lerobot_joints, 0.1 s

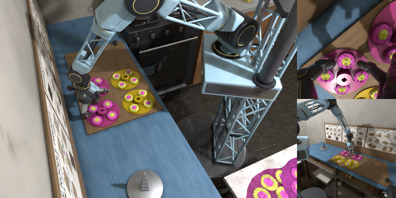R joints -37 56 -24 98 28 34 98, 704 215 31, -1 -9 -100, -15 -98 9, 55, tips 0 -40 164, 30 123 159, 0 38 166, -30 122 159. Torso joints 585. Base. Camera 294 915 947, 11 -66 -75, -99 -15 -1
{"j1.pos": -37.4, "j2.pos": 56.2, "j3.pos": -23.7, "j4.pos": 97.5, "j5.pos": 27.8, "j6.pos": 34.2, "j7.pos": 98.2, "grip.pos": 36, "thumb_x.pos": 0.0, "thumb_y.pos": -40.2, "thumb_z.pos": 163.8, "index_x.pos": 30.3, "index_y.pos": 123.0, "index_z.pos": 158.6, "middle_x.pos": 0.0, "middle_y.pos": 38.1, "middle_z.pos": 166.1, "ring_x.pos": -30.3, "ring_y.pos": 121.8, "ring_z.pos": 159.2, "t1.pos": 584.8, "forward.pos": 0.0, "left.pos": 0.0, "turn_left.pos": 0.0}

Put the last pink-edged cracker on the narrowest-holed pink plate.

{"j1.pos": -38.0, "j2.pos": 54.5, "j3.pos": -24.6, "j4.pos": 98.0, "j5.pos": 27.2, "j6.pos": 35.5, "j7.pos": 98.4, "grip.pos": 37, "thumb_x.pos": 0.0, "thumb_y.pos": -41.4, "thumb_z.pos": 163.7, "index_x.pos": 30.3, "index_y.pos": 124.0, "index_z.pos": 157.6, "middle_x.pos": 0.0, "middle_y.pos": 37.5, "middle_z.pos": 166.1, "ring_x.pos": -30.3, "ring_y.pos": 123.8, "ring_z.pos": 157.3, "t1.pos": 584.9, "forward.pos": 0.0, "left.pos": 0.0, "turn_left.pos": 0.0}
